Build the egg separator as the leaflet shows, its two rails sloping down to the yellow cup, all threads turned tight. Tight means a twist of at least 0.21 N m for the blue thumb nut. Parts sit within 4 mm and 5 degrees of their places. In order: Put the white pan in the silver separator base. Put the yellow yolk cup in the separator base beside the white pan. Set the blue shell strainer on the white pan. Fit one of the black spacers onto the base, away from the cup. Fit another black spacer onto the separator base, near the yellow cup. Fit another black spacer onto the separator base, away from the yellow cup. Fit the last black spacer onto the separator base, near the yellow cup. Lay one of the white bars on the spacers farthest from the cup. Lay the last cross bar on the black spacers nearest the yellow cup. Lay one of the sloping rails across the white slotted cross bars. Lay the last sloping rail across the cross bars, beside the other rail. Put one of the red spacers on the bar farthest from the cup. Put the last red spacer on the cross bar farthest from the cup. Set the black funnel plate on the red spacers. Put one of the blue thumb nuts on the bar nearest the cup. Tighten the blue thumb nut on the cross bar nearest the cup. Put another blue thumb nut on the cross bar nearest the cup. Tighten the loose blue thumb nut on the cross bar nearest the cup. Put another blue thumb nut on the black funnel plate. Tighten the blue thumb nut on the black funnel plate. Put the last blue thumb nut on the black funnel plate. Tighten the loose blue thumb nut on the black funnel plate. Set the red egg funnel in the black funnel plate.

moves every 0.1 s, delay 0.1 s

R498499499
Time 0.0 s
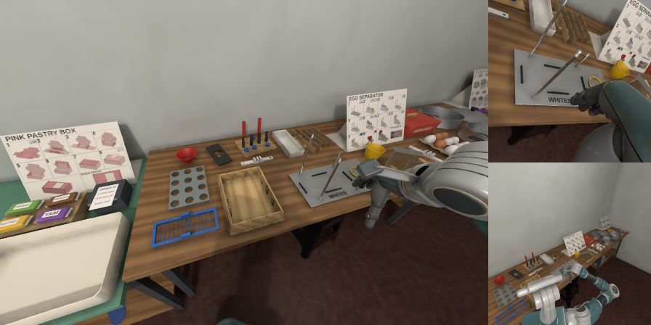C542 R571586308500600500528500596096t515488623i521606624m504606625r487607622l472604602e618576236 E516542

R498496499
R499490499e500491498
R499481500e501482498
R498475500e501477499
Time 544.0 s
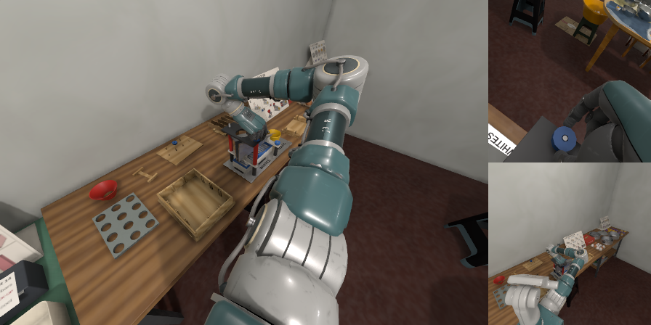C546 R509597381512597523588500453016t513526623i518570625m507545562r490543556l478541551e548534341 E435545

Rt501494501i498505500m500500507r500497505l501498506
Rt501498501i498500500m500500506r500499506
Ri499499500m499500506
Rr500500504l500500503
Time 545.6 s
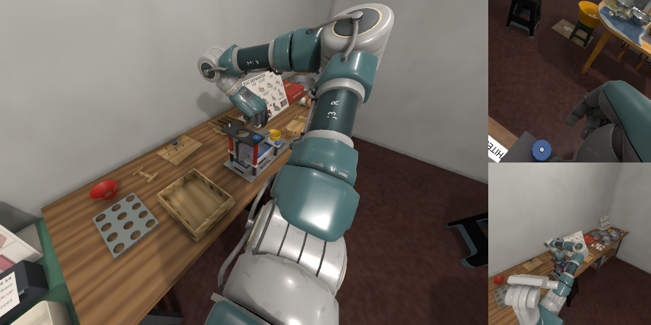C546 R508579378512597523588500452025t515519624i516574625m506543574r490541566l478539559e545516335 E435545

hold
hold
R501499498
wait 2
R500498497500500502500
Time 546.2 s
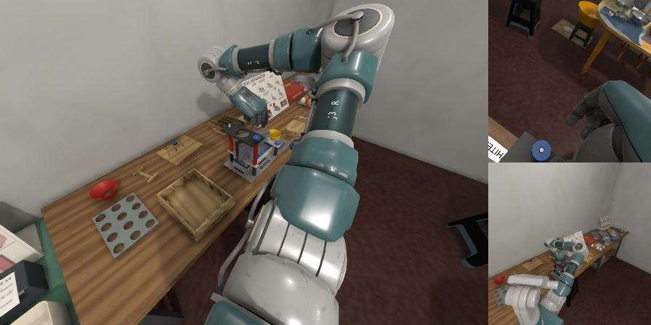C546 R508579378513597523588500452025t515519624i516574625m506543574r490541566l478539559e545516335 E435545

R497490491498496507500e505487489
R494481485496492512500e509475478
R493475480495489515500e512470472
R493475479495488517500e515476472
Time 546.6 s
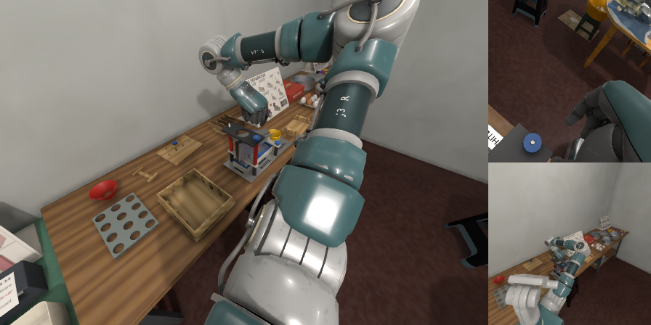C546 R506574374500598519591508458025t515519624i516574625m506543574r490541566l478539559e547511330 E435545

R493475481495489517500e519487477
R492476482495489517500e522500484
R492477482494489516500
R492477482494488516500
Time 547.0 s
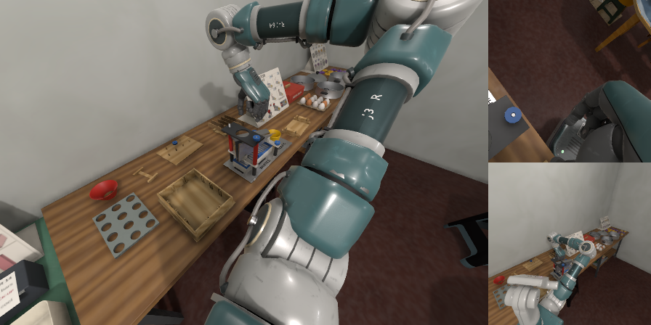C545 R501565366475596510592527472025t515519624i516574625m506543574r490541566l478539559e554505321 E435545

R492477481494489516500e519508490
R491477481495489517500e515500486
R491477481495489516500e514501487
R491477481495488516500e515509493
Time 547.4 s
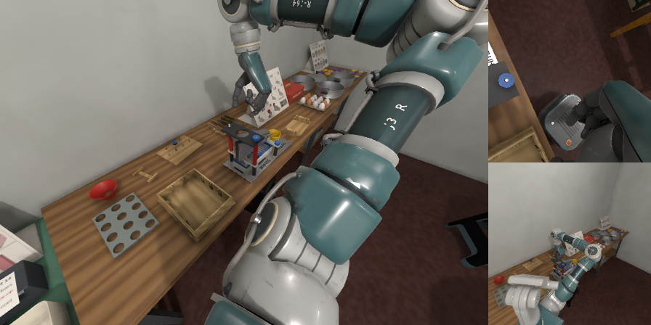C546 R497555359453588497587546483025t515519624i516574625m506543574r490541566l478539559e562507316 E435545

R491478482495489516500
R491478483494489517500
R490478482494489517500
R490478482495488516500
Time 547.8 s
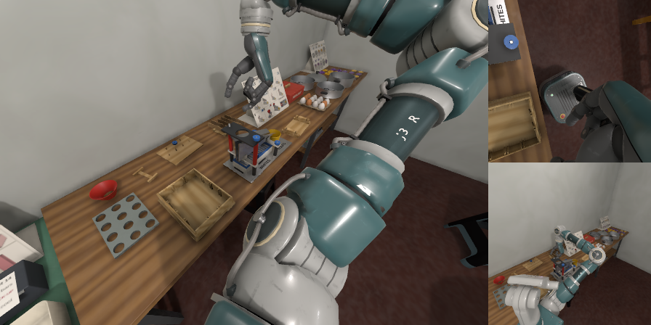C545 R493546351436575482577563492025t515519624i516574625m506543574r490541566l478539559e567511314 E435545

R490479482495488516500
R489479482495489516500
R489479482494489516500
R489478482494489516500
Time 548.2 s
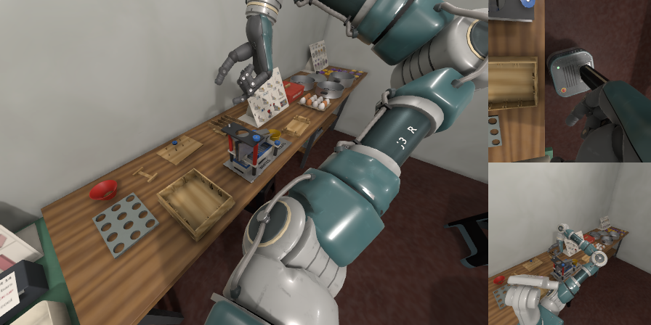C545 R488537344425558467562579497025t515519624i516574625m506543574r490541566l478539559e571517315 E435545

R490479482495488517500
R490479482495488517500
R492479481496488516500
R494478481496489516500e501514507
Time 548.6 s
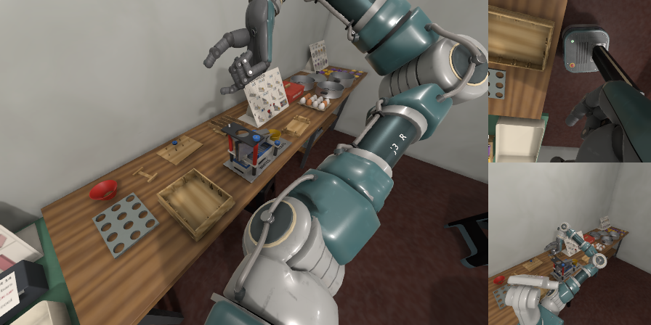C545 R484527336421537450542591499025t515519624i516574625m506543574r490541566l478539559e572524319 E435545

R498478480497488516500
R501478480498488517500
R505478479499488517500
R508478479500488516500
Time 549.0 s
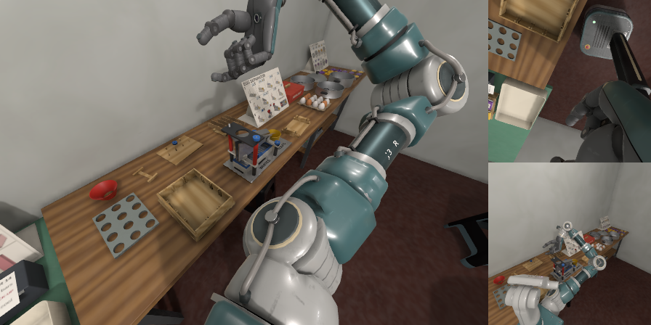C545 R484518328424517437521598501025t515519624i516574625m506543574r490541566l478539559e573530322 E435545

R512478478501487516500
R515478478502487516500
R517478478502488516500
R517478478503488516500
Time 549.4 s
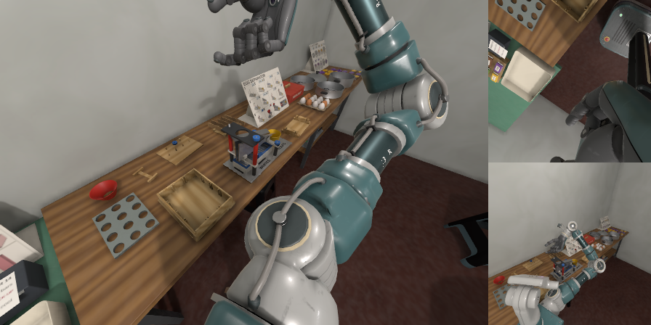C545 R490508319434502425498600504025t515519624i516574625m506543574r490541566l478539559e574537323 E435545

R517478478503488517500e501514503
R518478478503488517500e500512503
R519480478503488516500e499513504
R520481478503487516500
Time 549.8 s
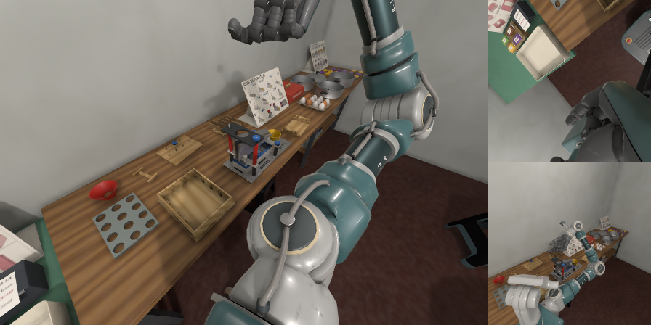C545 R498499310448491415474596506025t515519624i516574625m506543574r490541566l478539559e574542324 E435545

R521483479503487516500e493515510
R523485480504488516500e494517509
R525488480504488516500
R526490479505488516500
